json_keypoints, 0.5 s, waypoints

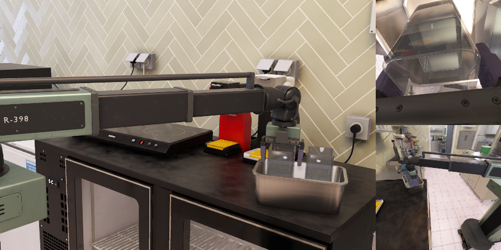R 820 -293 129, 0 0 -100, 39 -92 0, 94. Base. Camera -278 -850 478, 75 63 -21, 65 -76 2
{"arm": {"points": [819.6, -293.5, 248.9, 797.6, -240.7, 129.0, 841.9, -345.7, 128.8]}, "base": [0.0, 0.0, 0.000]}

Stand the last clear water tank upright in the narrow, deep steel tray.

{"arm": {"points": [819.6, -293.4, 312.4, 797.6, -240.7, 192.5, 841.9, -345.7, 192.3]}, "base": [-0.1, 0.0, 0.000]}
